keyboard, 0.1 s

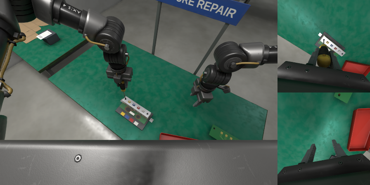R 298 565 283, 0 100 0, 0 0 -100, 55. L -86 513 343, 0 100 0, 98 0 -19, 33. Base. Head 0 60. Camera 1528, 0 87 50, 100 0 0

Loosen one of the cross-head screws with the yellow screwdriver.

L> f1 e7 x33
